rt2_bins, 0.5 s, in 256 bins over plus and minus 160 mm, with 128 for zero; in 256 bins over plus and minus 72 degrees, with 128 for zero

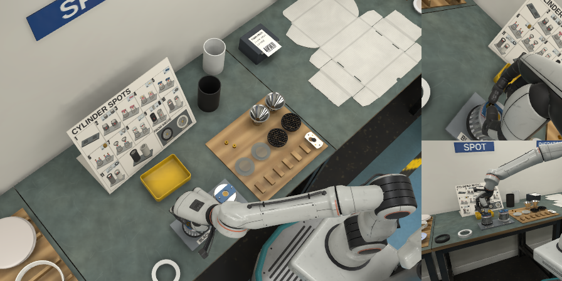R 508 352 87, 0 1 -100, 100 7 0, 0, tips 22 52 154, 27 80 157, 9 63 89, -14 61 80, -31 59 72. Base. Camera 214 678 1566, 26 -36 -89, -76 -65 4

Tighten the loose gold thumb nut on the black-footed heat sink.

0 127 128 128 128 128 95 255 129 128 128 128 128 128 128 128 128 128 128 128 128 128 128 128 128 128
